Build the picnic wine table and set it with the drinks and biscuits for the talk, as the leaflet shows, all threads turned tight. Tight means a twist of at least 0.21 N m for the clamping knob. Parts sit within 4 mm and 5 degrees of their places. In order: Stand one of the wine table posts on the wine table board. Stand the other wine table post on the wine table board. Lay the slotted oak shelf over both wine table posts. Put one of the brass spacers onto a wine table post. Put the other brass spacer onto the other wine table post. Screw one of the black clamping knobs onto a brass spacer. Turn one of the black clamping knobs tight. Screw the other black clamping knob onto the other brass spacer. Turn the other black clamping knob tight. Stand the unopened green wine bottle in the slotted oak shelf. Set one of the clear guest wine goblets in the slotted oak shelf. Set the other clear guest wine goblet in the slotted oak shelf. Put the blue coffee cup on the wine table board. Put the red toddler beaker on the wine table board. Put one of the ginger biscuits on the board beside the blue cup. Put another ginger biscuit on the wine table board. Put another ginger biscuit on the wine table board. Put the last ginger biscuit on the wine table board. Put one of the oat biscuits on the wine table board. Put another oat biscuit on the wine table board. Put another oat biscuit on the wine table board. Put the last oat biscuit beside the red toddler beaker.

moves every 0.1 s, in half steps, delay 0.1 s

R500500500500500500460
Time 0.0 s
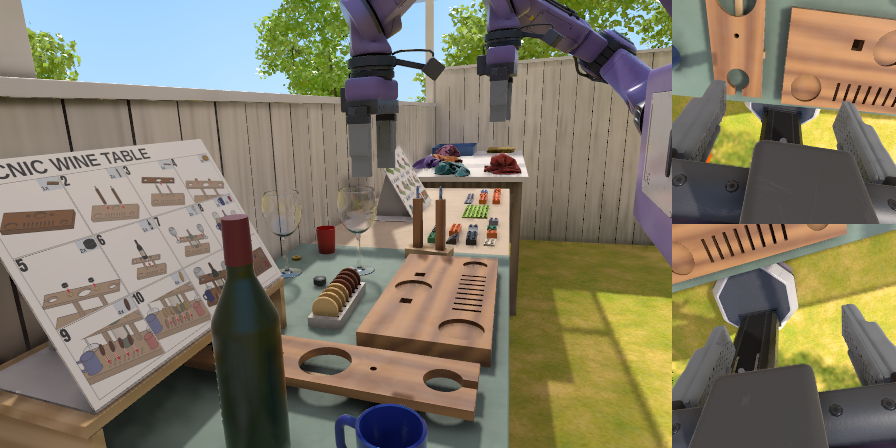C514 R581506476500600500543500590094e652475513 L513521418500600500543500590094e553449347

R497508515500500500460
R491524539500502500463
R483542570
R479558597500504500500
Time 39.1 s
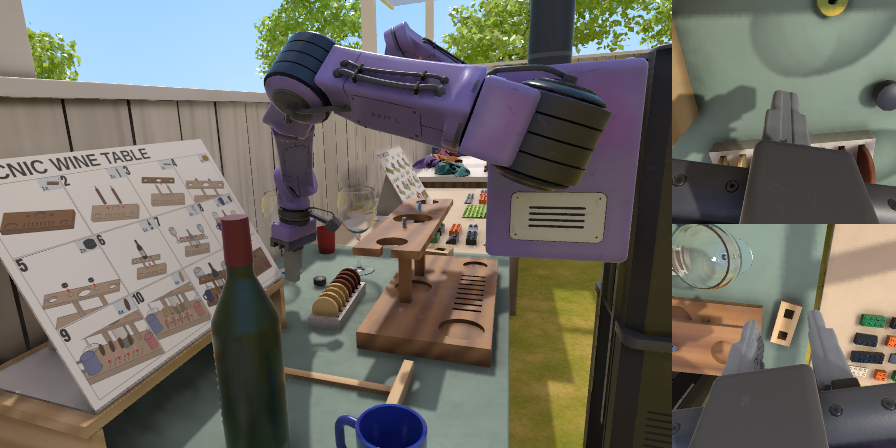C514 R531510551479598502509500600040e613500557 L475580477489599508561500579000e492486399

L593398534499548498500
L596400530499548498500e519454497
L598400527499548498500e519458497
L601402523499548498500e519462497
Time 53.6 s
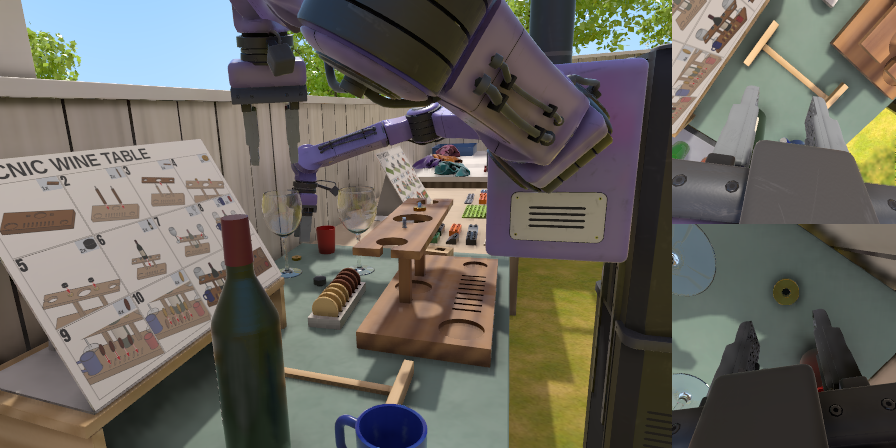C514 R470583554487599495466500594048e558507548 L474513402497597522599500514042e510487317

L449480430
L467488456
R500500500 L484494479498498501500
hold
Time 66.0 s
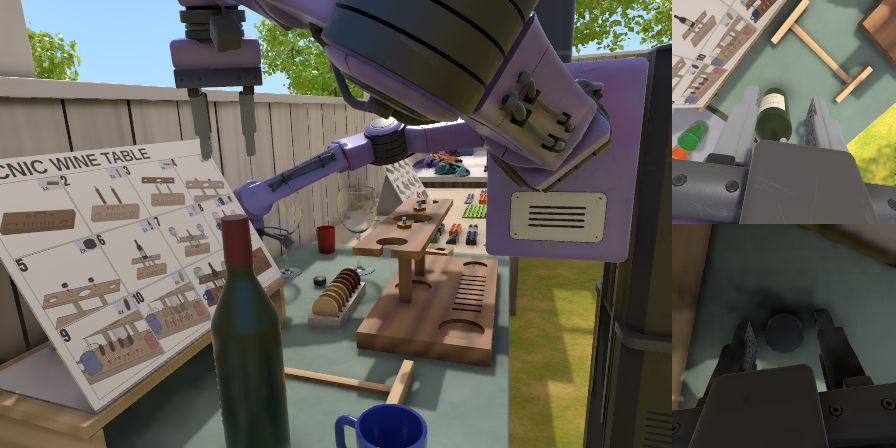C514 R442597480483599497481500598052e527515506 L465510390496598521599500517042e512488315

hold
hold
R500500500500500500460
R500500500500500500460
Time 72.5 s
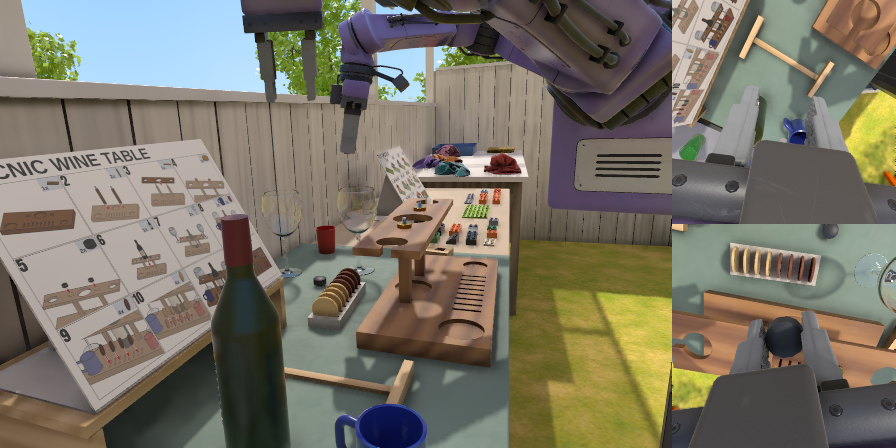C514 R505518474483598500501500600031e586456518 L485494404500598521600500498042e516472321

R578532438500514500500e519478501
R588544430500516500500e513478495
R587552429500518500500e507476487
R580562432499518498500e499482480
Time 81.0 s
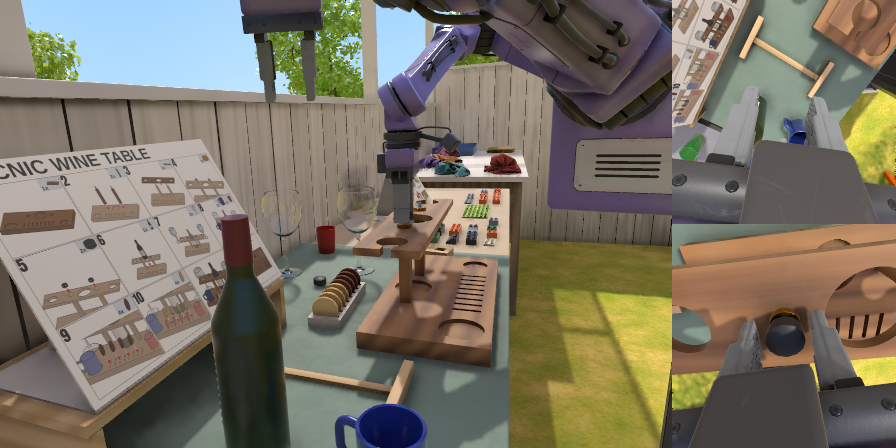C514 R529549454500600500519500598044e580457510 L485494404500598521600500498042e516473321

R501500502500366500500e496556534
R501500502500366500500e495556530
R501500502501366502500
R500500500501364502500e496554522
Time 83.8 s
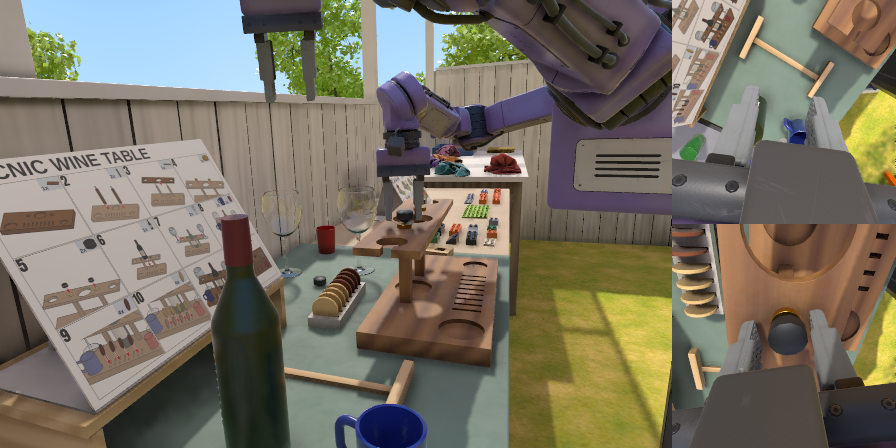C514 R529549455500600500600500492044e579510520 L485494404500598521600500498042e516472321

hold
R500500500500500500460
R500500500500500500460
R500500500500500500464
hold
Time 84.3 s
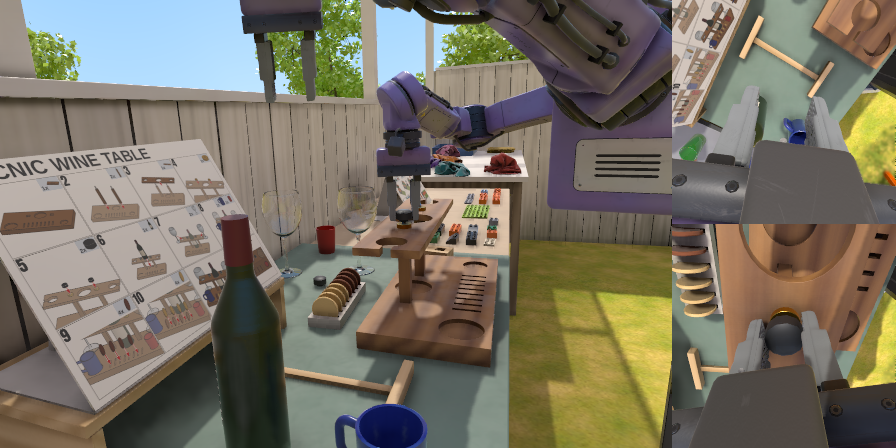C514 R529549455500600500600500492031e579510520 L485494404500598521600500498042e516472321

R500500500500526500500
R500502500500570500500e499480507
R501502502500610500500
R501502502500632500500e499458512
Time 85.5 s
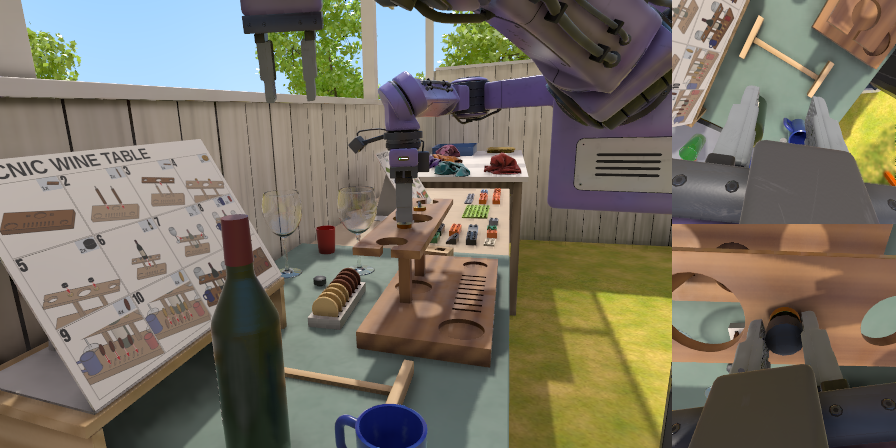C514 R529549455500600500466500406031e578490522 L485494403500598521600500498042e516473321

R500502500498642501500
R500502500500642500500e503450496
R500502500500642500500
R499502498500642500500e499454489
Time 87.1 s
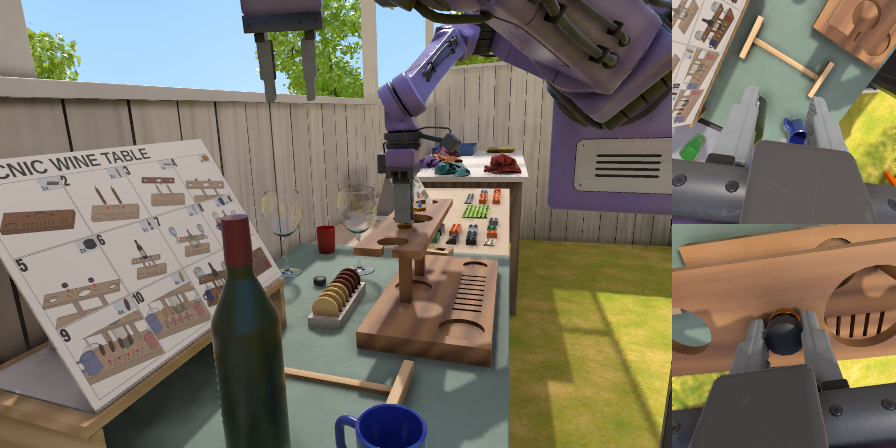C514 R529549454500600500549500587031e580454507 L485494404500598521600500498042e516473321

R497502499500642500500e507450446
R498502501500642500500
R498502501500642500500
R500502500500642500500e514444407
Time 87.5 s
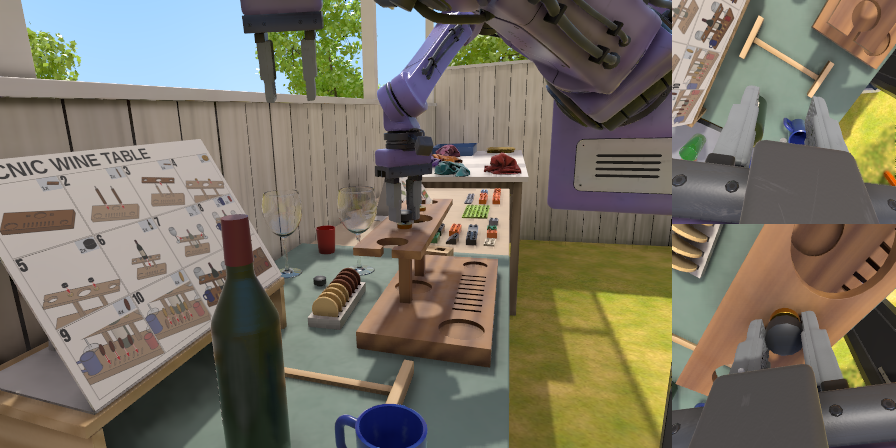C514 R529549455500600500594500533031e581447500 L485494404500598521600500498042e516472321

R500502500500616500500e514450404
R498502501500572500500
R498502501500532500500
hold
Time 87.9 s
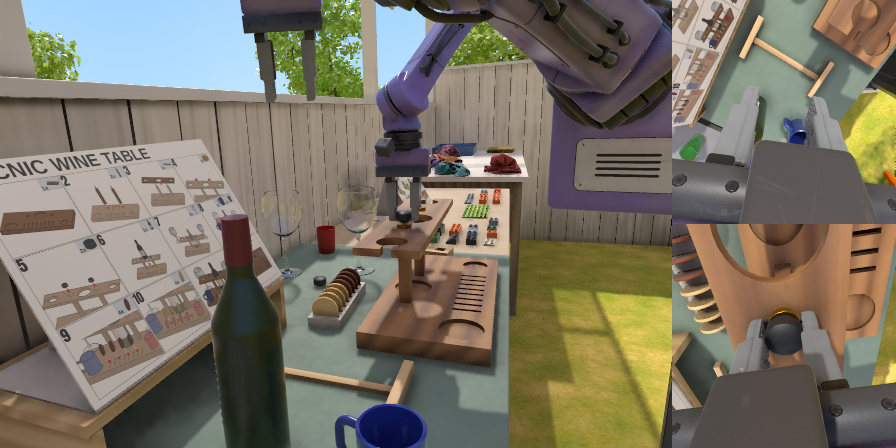C514 R529549455500600500593500463031e584439485 L485494403500598521600500498042e516472321

hold
hold
hold
R499502498501498502513
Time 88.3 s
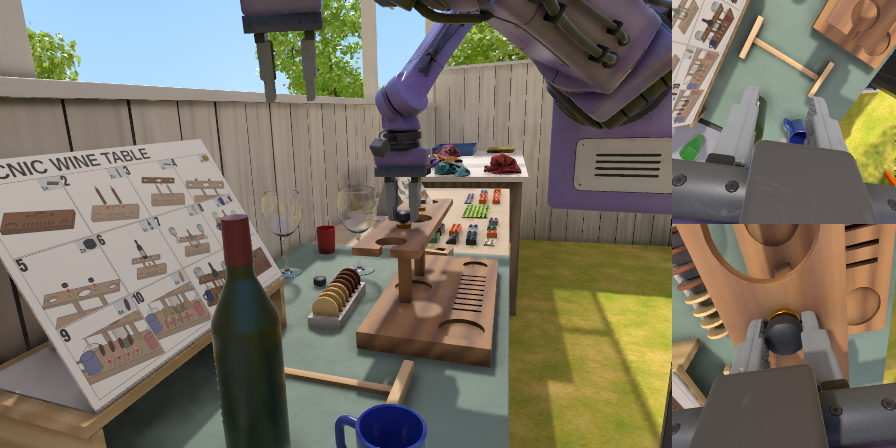C514 R529549455500600500592500461031e584439485 L485494404500598521600500498042e516472321

hold
hold
R502500499
R502500499500492500500
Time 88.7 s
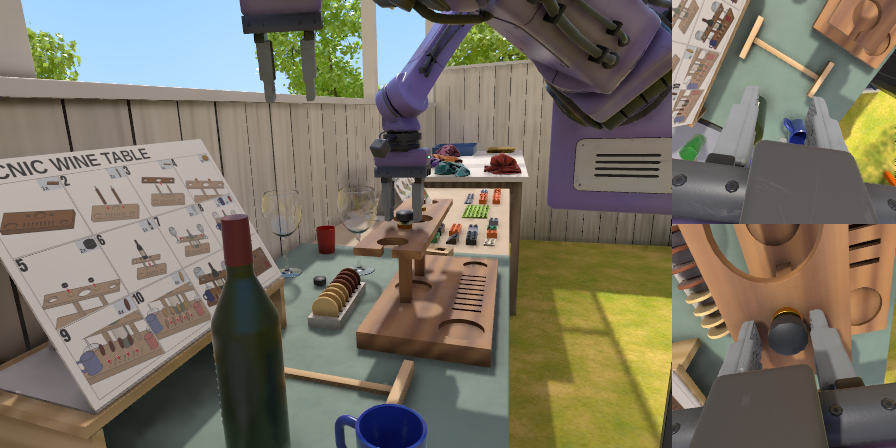C514 R529550455499600500592501461044e584438485 L485494404500598521600500498042e516472321

R502500499500456500500
R500500500500414500500
R500500500500382500500e490530562
R501500502500368500500
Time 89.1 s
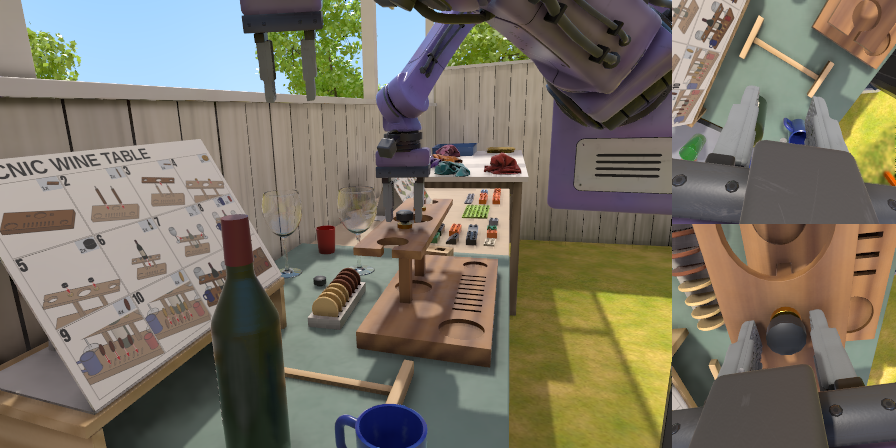C514 R529550454499600500598500481044e583440488 L485494403500598521600500498042e516472321

R501500502500366500500e488544570
R501500502500366500500
R500500500501366502500e490550562
R498500501501366502500
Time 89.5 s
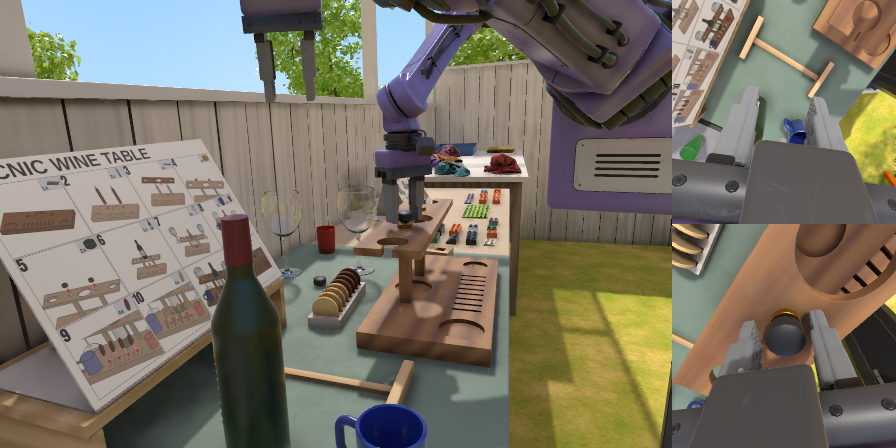C514 R529550455500600500578500562044e581448501 L485494404500598521600500498042e516472321

R500500500501366502500e491554555
R500500500500366500500
R500500500500366500500e493556547
R500500500500364500500
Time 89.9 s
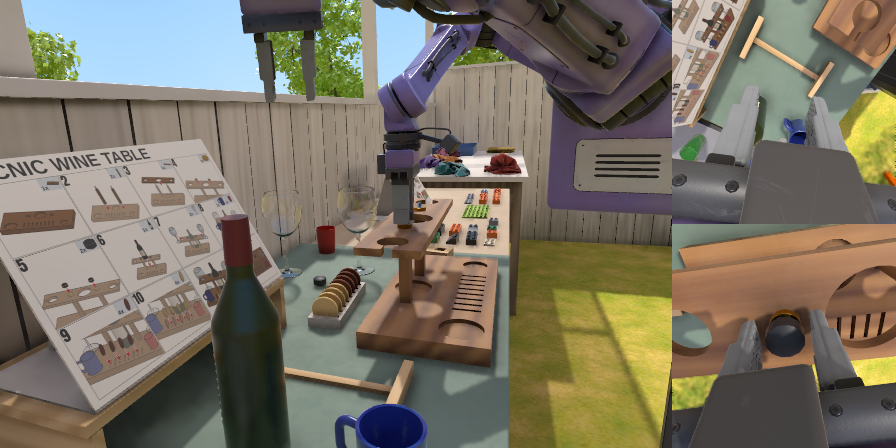C514 R529550454500600500511500599044e580457510 L485494404500598521600500498042e516472321

R500500500500364500500e495556537
R500500500500366500500e496556534
R500500500501366502500
R501500502501366502500e496554527
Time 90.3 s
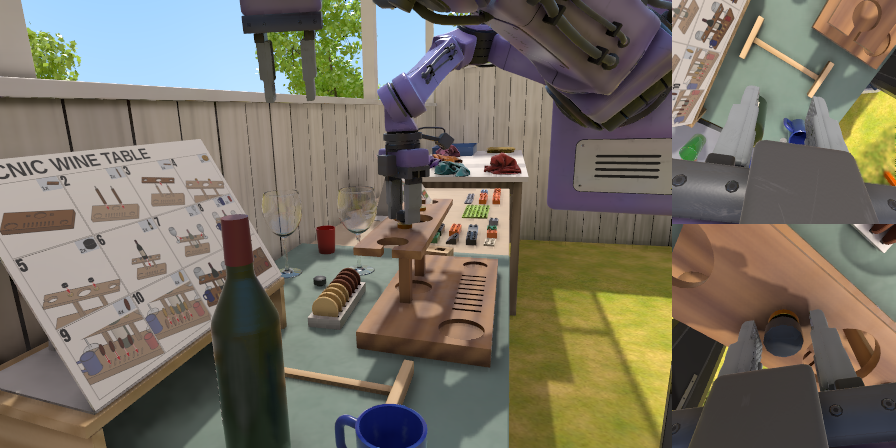C514 R529550454500600500438500578044e579466516 L485494404500598521600500498042e516473321

R501500502501364502500
R500500500500364500500e495558521
R500500500500366500500
R500500500500366500500e496556514
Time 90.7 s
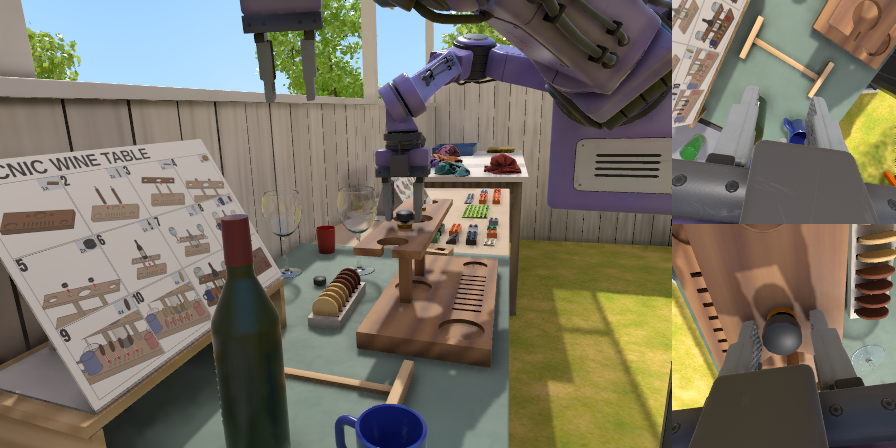C514 R529550455500600500401500511044e578475520 L485494404500598521600500498042e516472321

R500500500501366502500
R500500500501364502500e499552512
R500500500501364502500
R500500500500366500500e499552507
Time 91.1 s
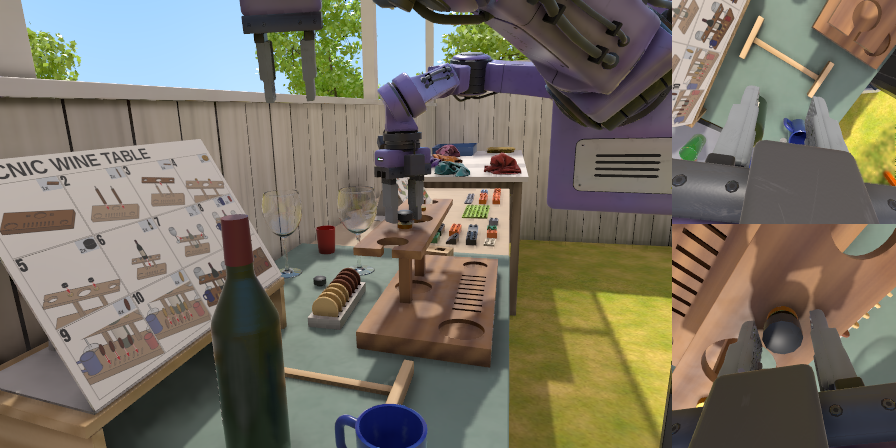C514 R529550455500600500422500437044e578483522 L485494404500598521600500498042e516473321

R500500500500366500500
R500500500500366500500e500552504
R501500502500364500500
R501500502500364500500e504552503
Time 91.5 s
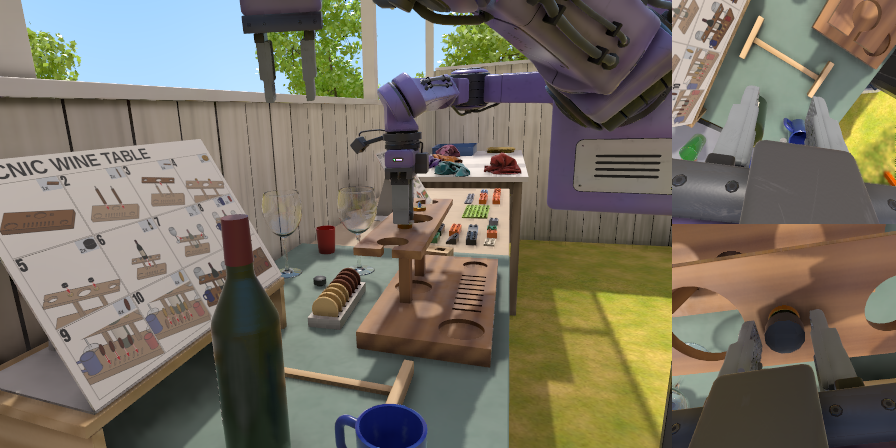C514 R529550455500600500489500401044e578492523 L485494404500598521600500498042e516473321

R500500500501366502500
R500500500501366502500e504554498
R500502500501366502500
R500500500500372500500
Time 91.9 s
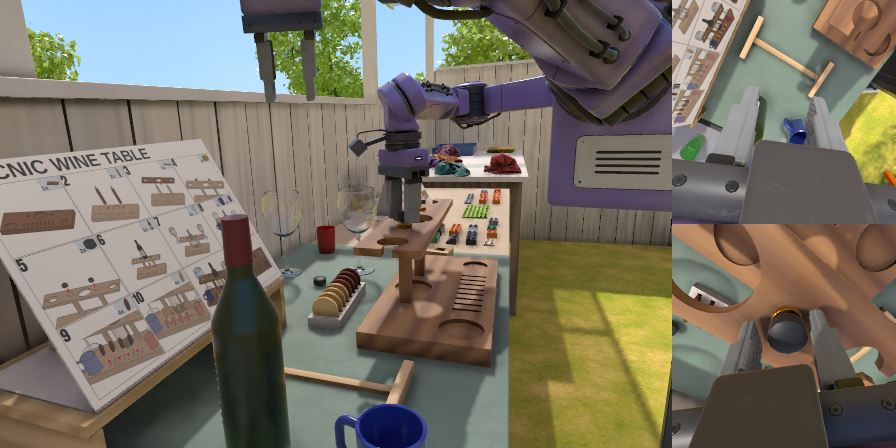C514 R529550455499600500562500422044e579500522 L485494404500598521600500498042e516472321

R500500500500408500500e503534496
R502500499500450500500
hold
hold
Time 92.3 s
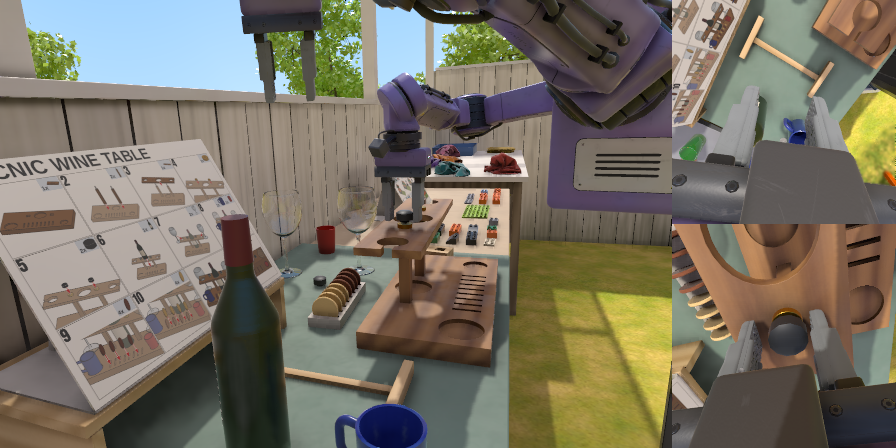C514 R529550455499600500592501461044e579504522 L485494404500598521600500498042e516472321

R500500500
hold
R500500500500500500460
R500500500500500500460
R500500500500500500469
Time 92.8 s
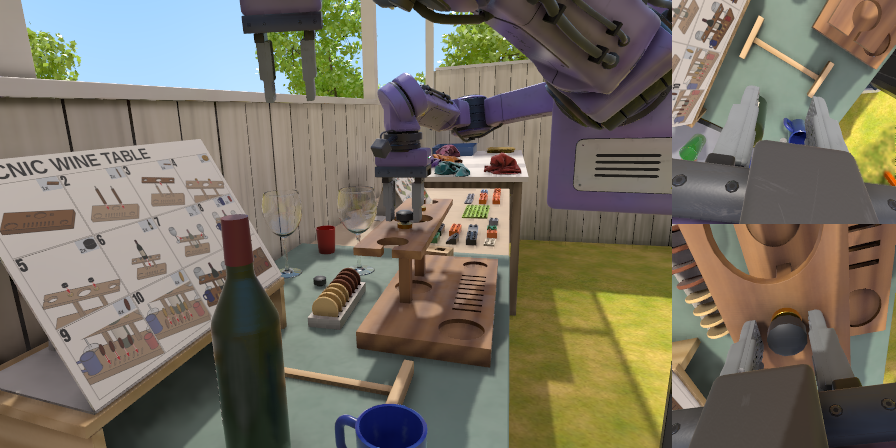C514 R529550455499600500592501462031e579504522 L485494404500598521600500498042e516472321

hold
R500500500500524500500
R500502500500566500500
R500502500500606500500e499462507
R500502500500628500500
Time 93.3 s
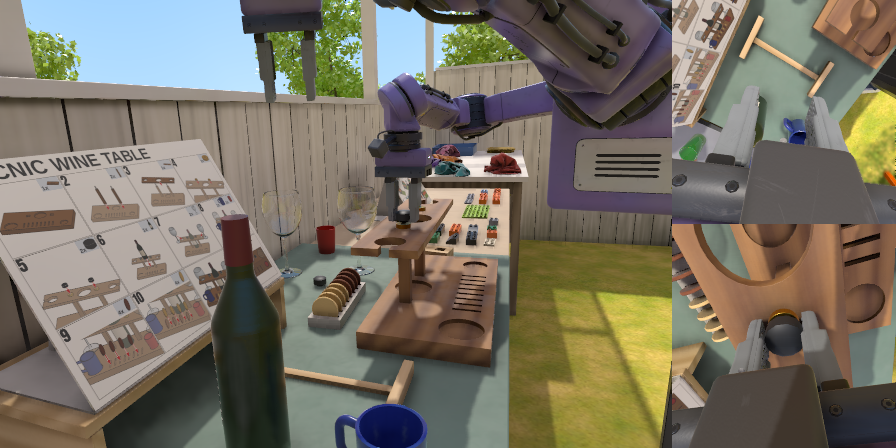C514 R529550455499600500583501444031e579501522 L485494404500598521600500498042e516472321

R500502500499636498500e496458502
R500502500499638498500
R500502500498638501500e499460503
R500502500498638501500
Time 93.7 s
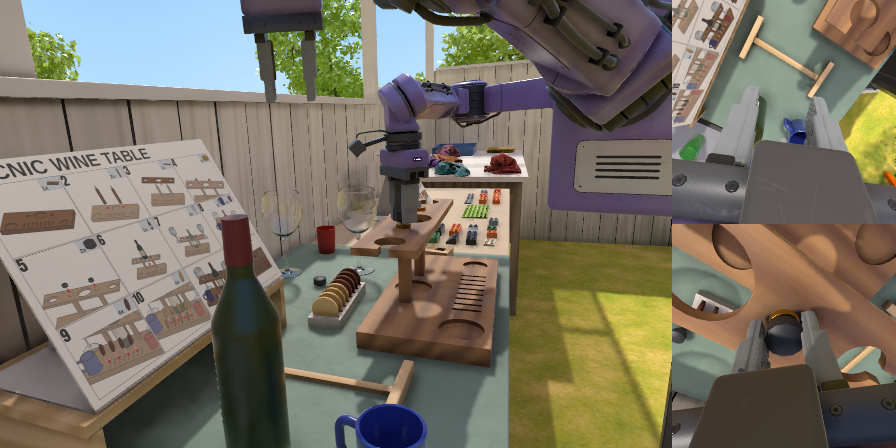C514 R529550455500600501519501402031e578493522 L485494404500598521600500498042e516473321

R500502500498638501500e503454501
R500502500498638501500e500454496
R500502500498638501500
R499502498498638501500e501454493
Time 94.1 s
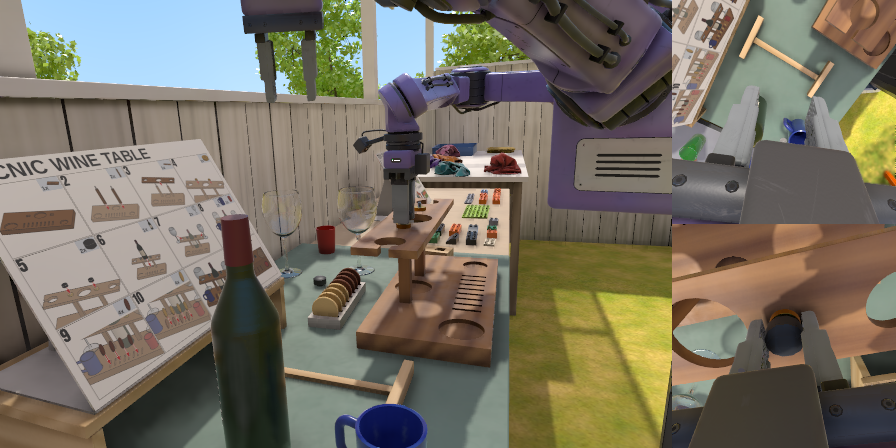C514 R529550455500600501451500413031e578486522 L485494404500598521600500498042e516473321

R499502498498638501500
R499502498498636501500e501454488
R498502501498636501500
R498502501500636500500e501454486
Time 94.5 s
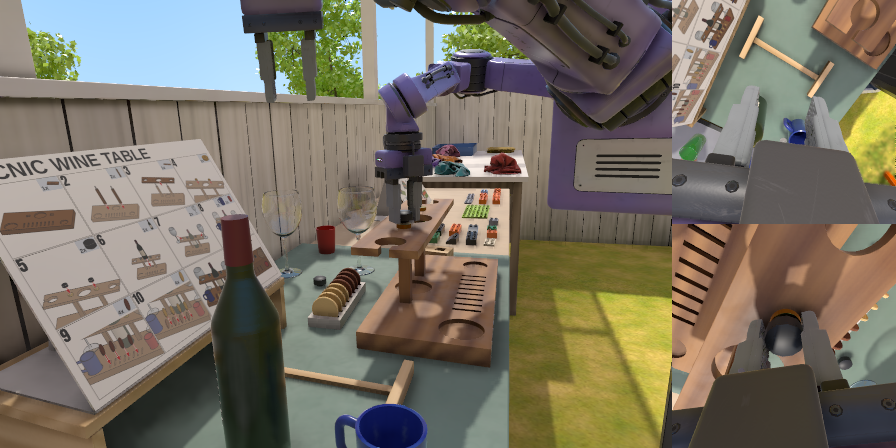C514 R529550454500600500403500474031e578478520 L485494404500598521600500498042e516473321

R498502501500638500500
R498502501500638500500e502452478
R498502501500638500500
R500502500500638500500e504450473
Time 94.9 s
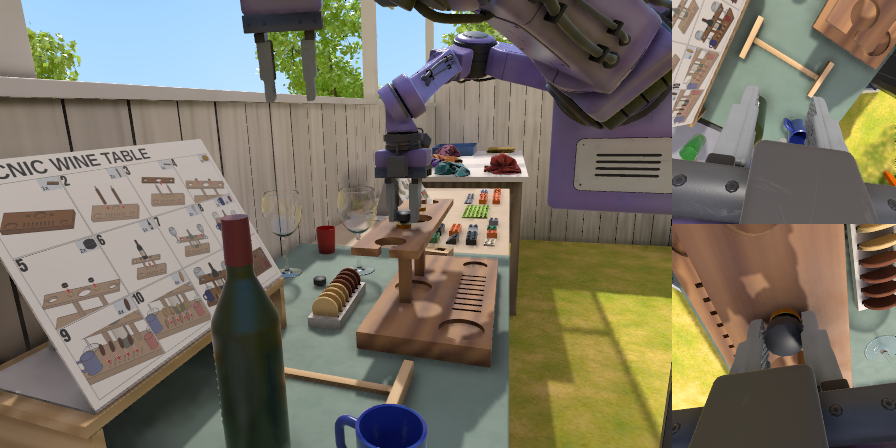C514 R529550454500600500419500559031e579467516 L485494403500598521600500498042e516473321

R500502500500638500500
R500502500500638500500e504450469
R500502500500638500500
R500502500500636500500e506450460
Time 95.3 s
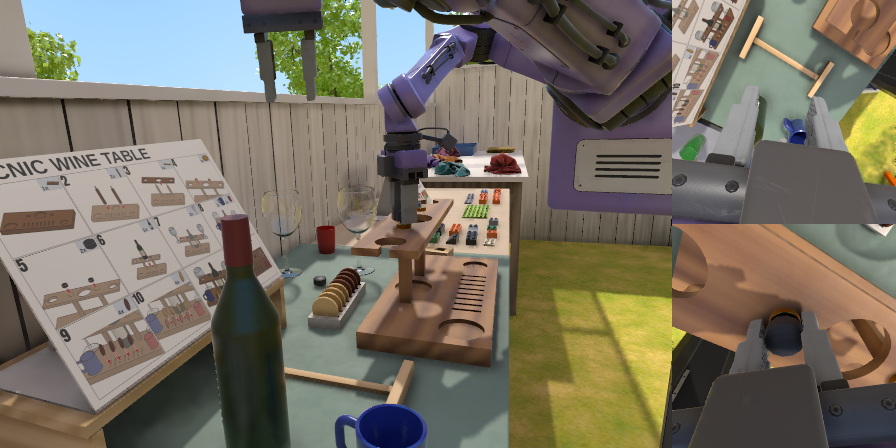C514 R529550455500600500486500599031e579458511 L485494404500598521600500498042e516472321

R500502500500636500500
R500502500500636500500e509450452
R500502500500638500500
R500502500500638500500e508454443
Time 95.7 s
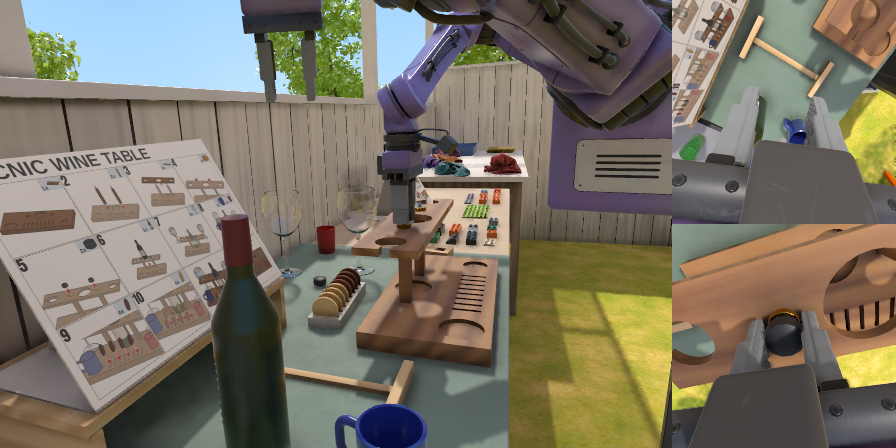C514 R529550455500600500553500585031e580451504 L485494404500598521600500498042e516473321

R497502499500638500500
R497502499500638500500e510460438
R498502501500636500500
R500502500501636502500
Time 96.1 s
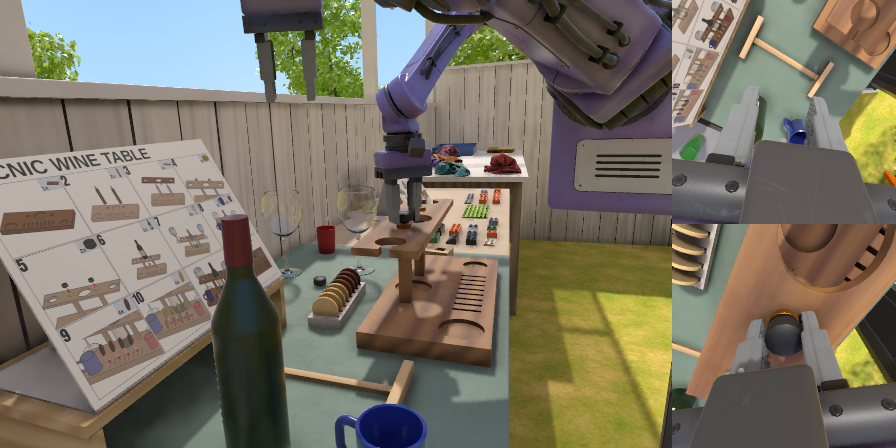C514 R529550455501600500598499521031e582444494 L485494404500598521600500498042e516473321

R500502500501614502500e514466420
R500502500501572502500
hold
hold
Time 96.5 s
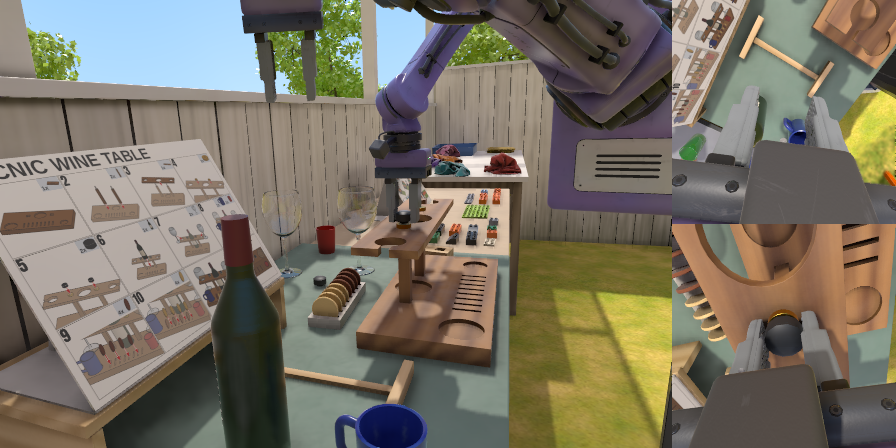C514 R529550455500600500588500453031e584438482 L485494403500598521600500498042e516473321

hold
hold
R498502501501498502513
hold
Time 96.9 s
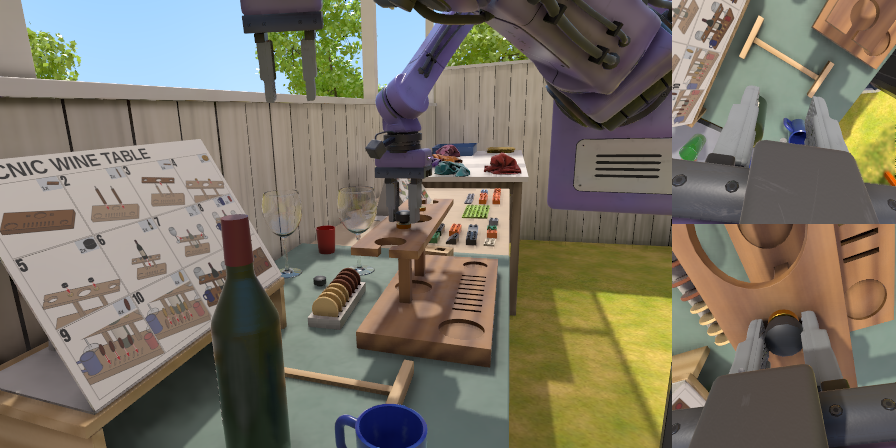C514 R529550455500600500587500451031e584438482 L485494404500598521600500498042e516473321

hold
hold
R502498499500492500500
R502498499500456500500
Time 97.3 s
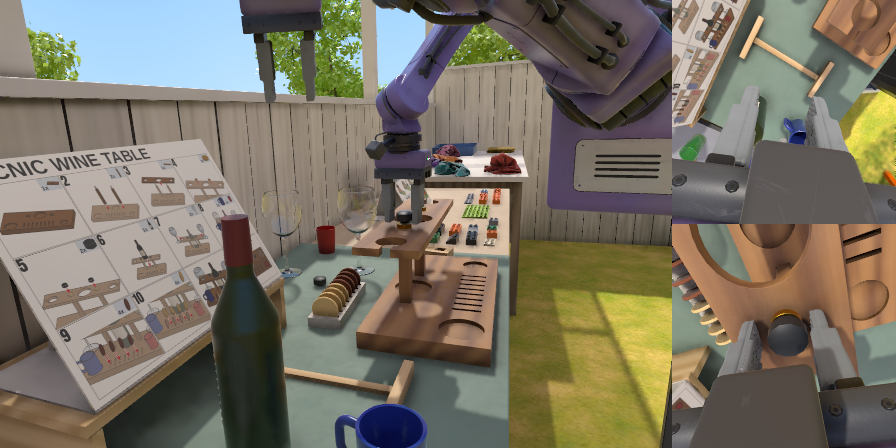C514 R529550455499600500588501452044e584438482 L485494404500598521600500498042e516473321

R502500499500414500500
R500500500500382500500e487526561
R500500500500368500500
R498500501500366500500e487538573
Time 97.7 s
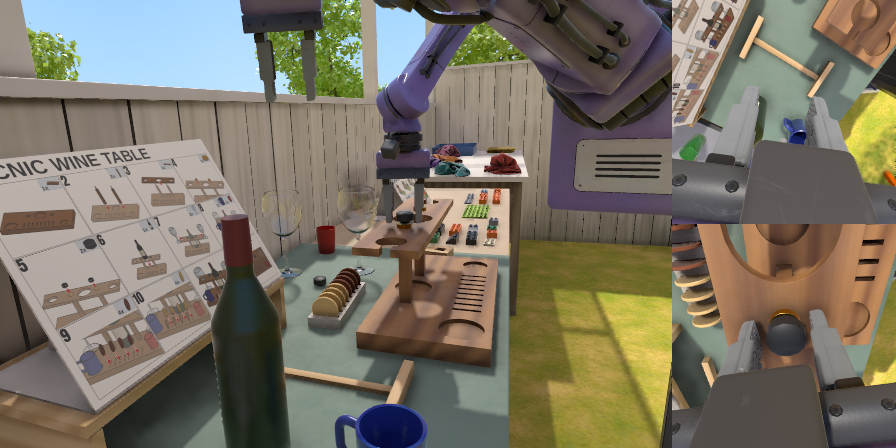C514 R529550454500600500599500489044e583440487 L485494403500598521600500498042e516473321

R500500500500366500500
R500500500500366500500e490546566
R500500500500366500500
R500500500501366502500e492552561
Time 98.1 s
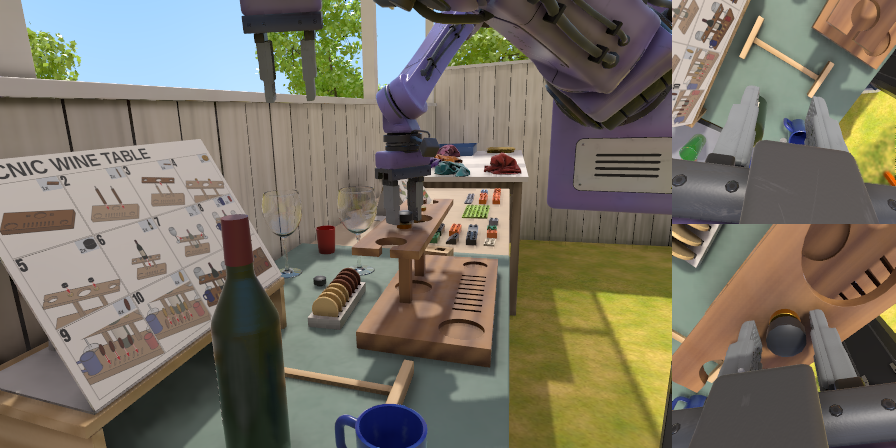C514 R529550454500600500572500569044e581448501 L485494404500598521600500498042e516473321

R500498500501366502500
R500500500500366500500e493554551
R500500500500366500500
R500500500500364500500e493556542
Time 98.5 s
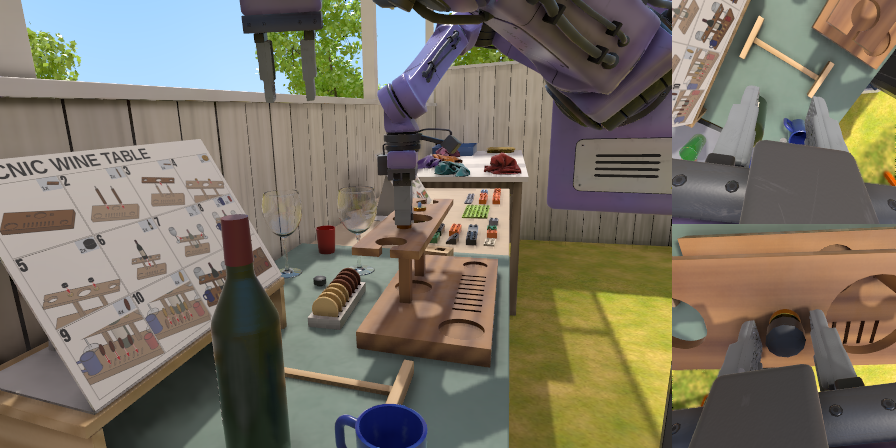C514 R529550454500600500502500600044e580457510 L485494404500598521600500498042e516473321

R500500500500364500500
R501500502500364500500e497554536
R501500502500366500500e496556531
R500500500501366502500
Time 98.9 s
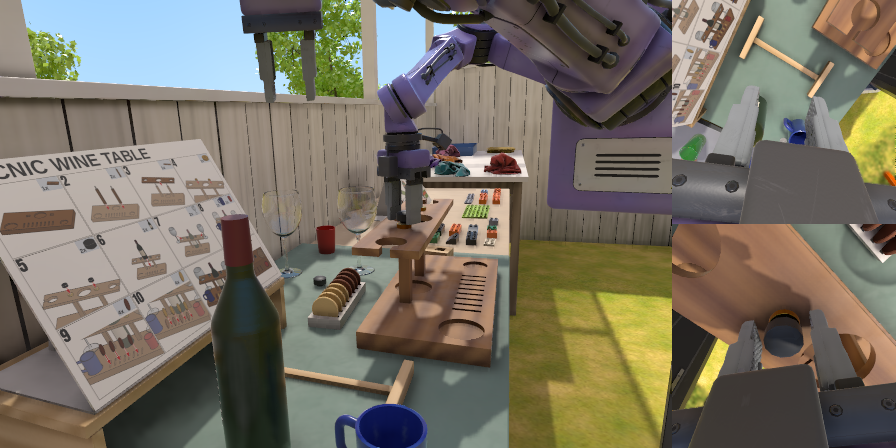C514 R529550455500600500430500572044e579466516 L485494404500598521600500498042e516473321

R500500500501366502500e497554524
R500500500501366502500
R500500500500366500500e497558520
R500500500500366500500
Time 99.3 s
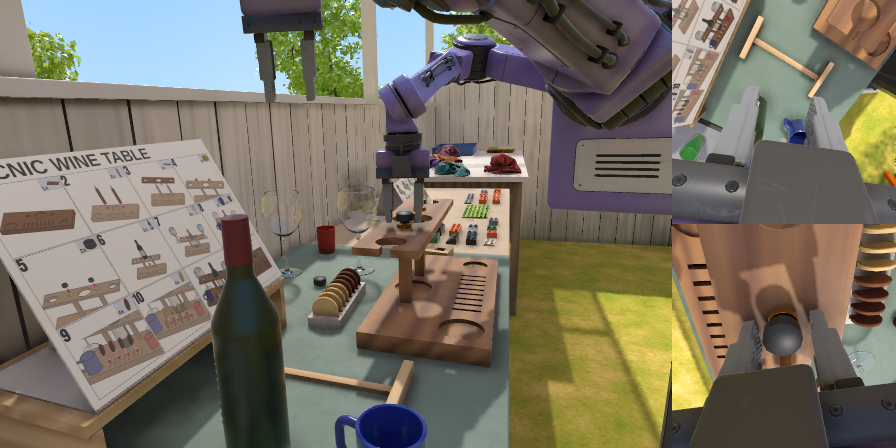C514 R529550455499600500401499512044e579473519 L485494404500598521600500498042e516472321

R500500500500364500500e499554514
R500500500500364500500
R500500500500364500500e501550511
R500500500500366500500
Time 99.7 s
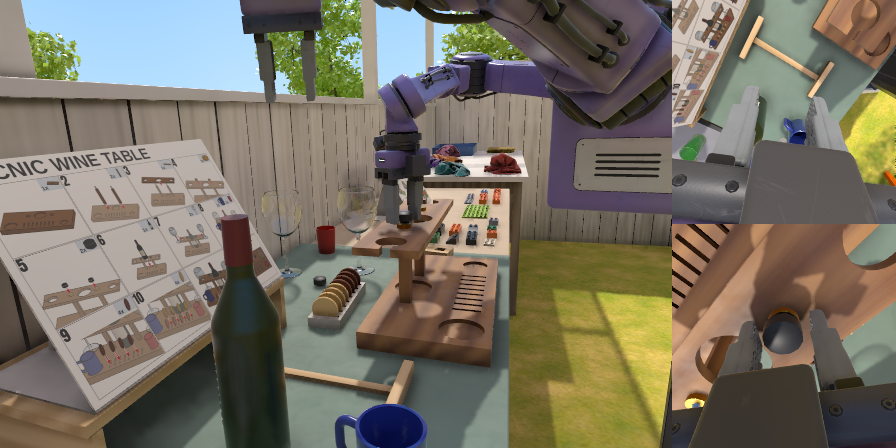C514 R529550455500600500428500431044e578483522 L485494404500598521600500498042e516473321

R501500502501366502500e502550508
R501500502501366502500
R500500500500364500500e502554504
R500500500500364500500
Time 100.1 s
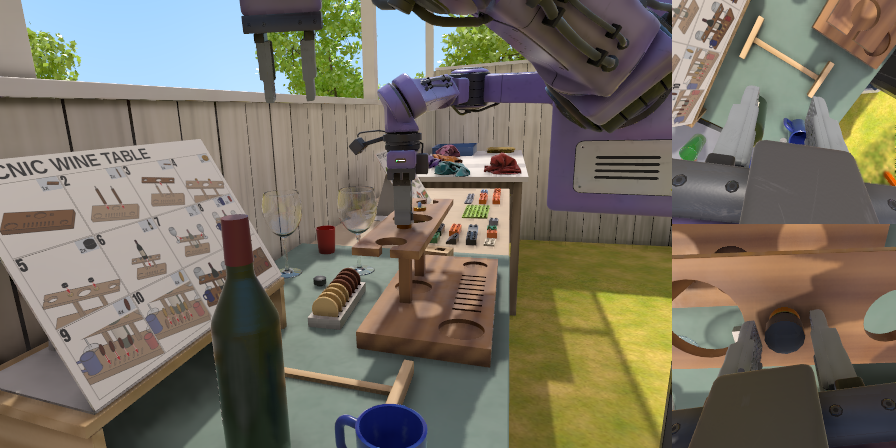C514 R529550455500600500498500400044e578491523 L485494404500598521600500498042e516473321

R500500500500364500500e503552501
R500500500500366500500
R500500500500372500500e503548496
R500500500500410500500
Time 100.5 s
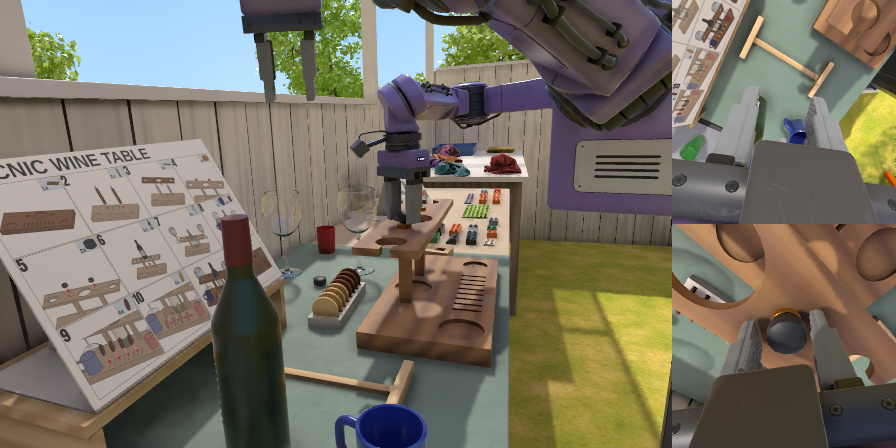C514 R529550455500600500562500422044e579497523 L485494404500598521600500498042e516473321

R502500499500450500500
hold
hold
R500500500
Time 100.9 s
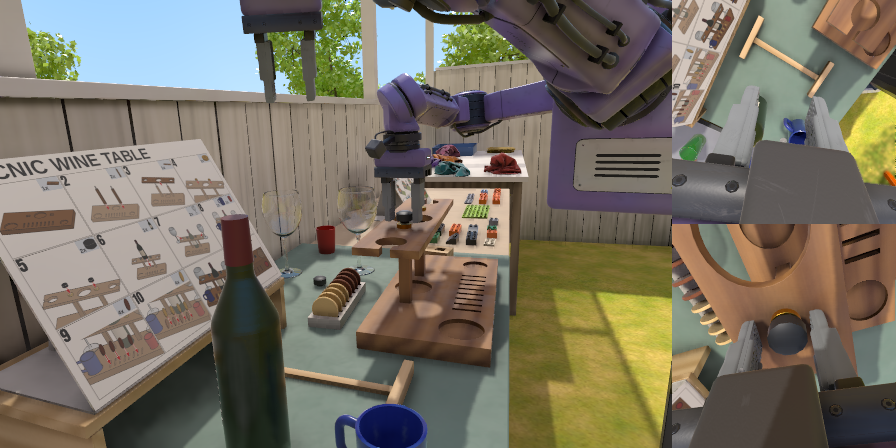C514 R529550455500600500588500453044e579502522 L485494404500598521600500498042e516472321

hold
R500500500500502500460
R500500500500502500460
R500500500500500500460
R500500500500500500490
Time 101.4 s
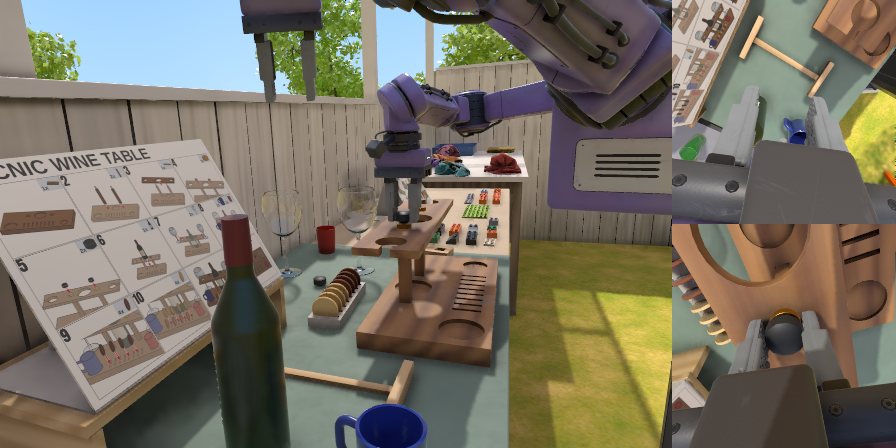C514 R529550455500600500588500452031e579502522 L485494404500598521600500498042e516472321

R500500500500524500490
R500502500500566500490e499480503
R501502502500606500500
R501502502500628500500e501458506
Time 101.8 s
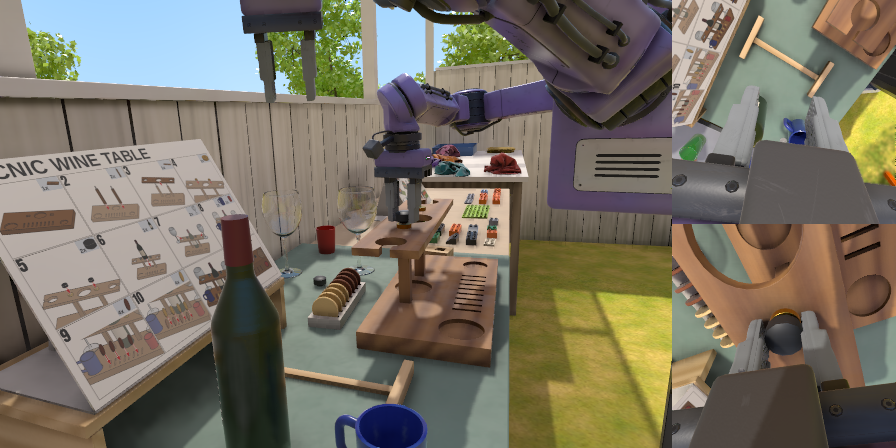C514 R529550455500600500576500435031e578498522 L485494404500598521600500498042e516473321

R500502500500636500500
R500502500500638500500e498458501
R500502500500638500500
R500502500498638501500e503456501
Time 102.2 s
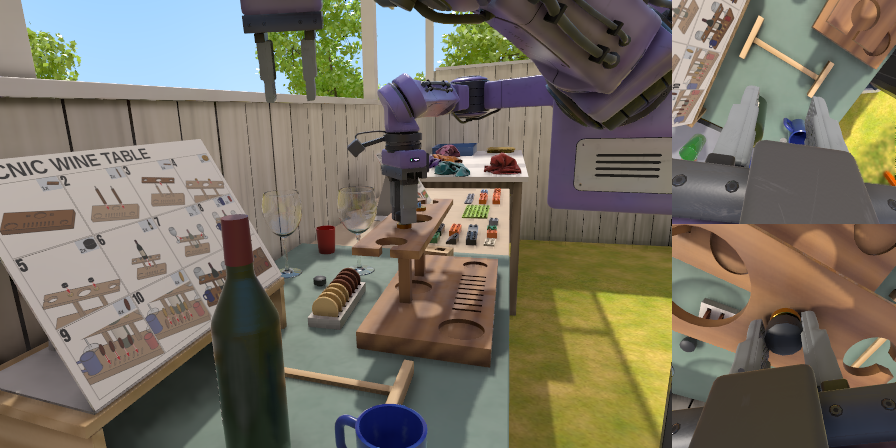C514 R529550455500600501509501400031e578490522 L485494404500598521600500498042e516472321

R500502500498638501500
R500502500498638501500e503454496
R500502500500636500500
R500502500500636500500e499458489
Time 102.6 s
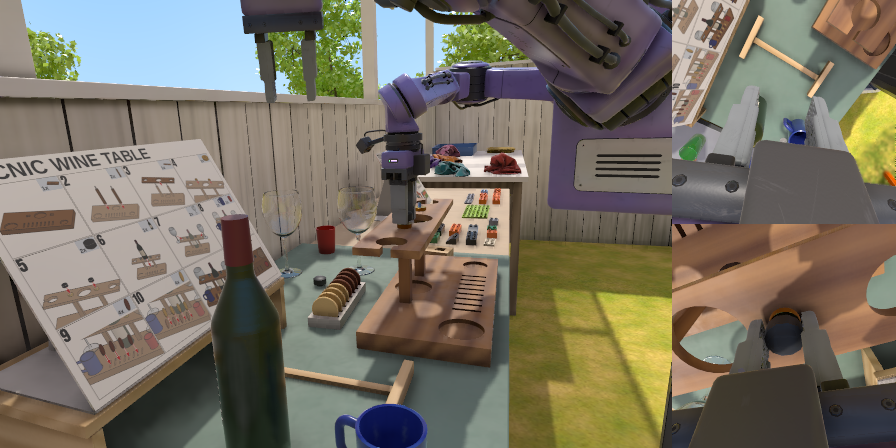C514 R529550455500600500435500424031e578482521 L485494404500598521600500498042e516473321

R500502500500636500500
R500502500498638501500e502454487
R500502500498638501500e503452485
R499502498500638500500
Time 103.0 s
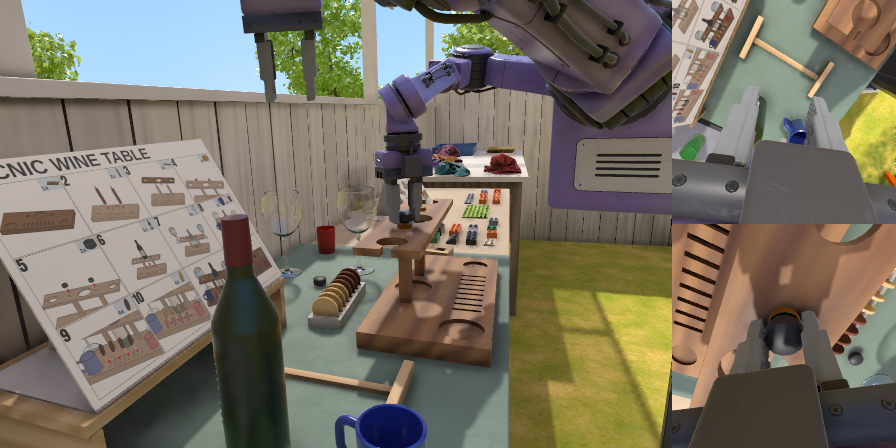C514 R529550455500600500401500484031e578476520 L485494403500598521600500498042e516472321

R499502498500638500500e501450477
R497502499500638500500
R500502500500638500500e502452474
R500502500500638500500
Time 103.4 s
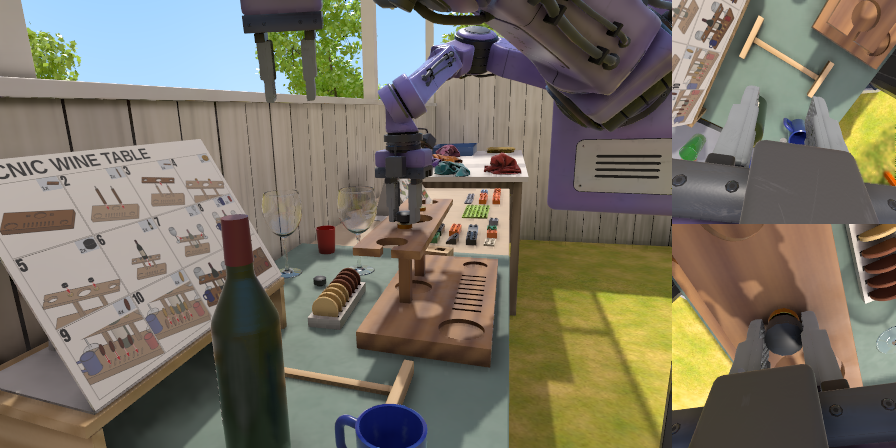C514 R529550454500600500426500567031e579465515 L485494404500598521600500498042e516473321

R500502500500636500500e504448466
R500502500500636500500
R500502500500636500500e504448457
R499502498500638500500
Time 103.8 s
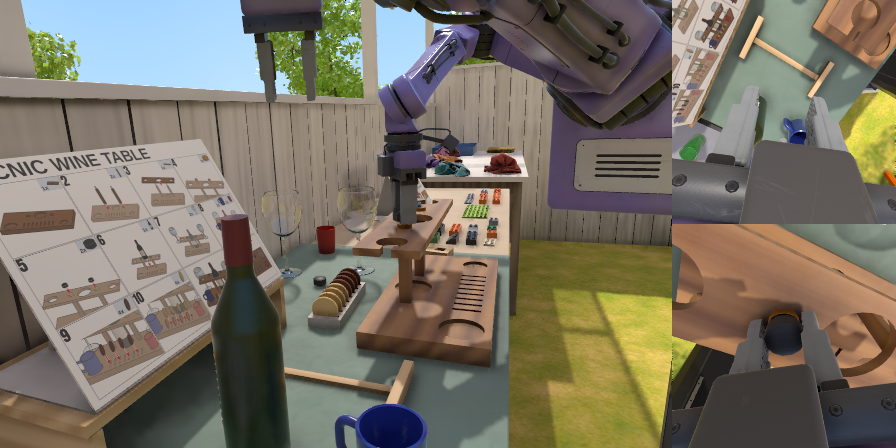C514 R529550455500600500486500599031e580458510 L485494404500598521600500498042e516473321

R499502498500638500500e505452450
R497502499500638500500
R498502501500638500500
R498502501500638500500e510456438
